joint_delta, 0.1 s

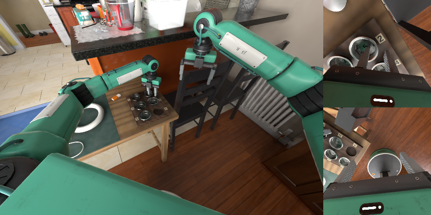R joints 91 11 -72 80 -92 108 -110, 613 17 251, 0 0 -100, 0 -100 0, 110. L joints 70 36 -69 78 72 -95 35, 696 261 39, 0 0 -100, -5 -100 0, 36. Torso joints 550. Camera 132 25 560, 65 20 -74, 29 -96 0

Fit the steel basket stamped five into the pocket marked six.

L499501500501501500500464
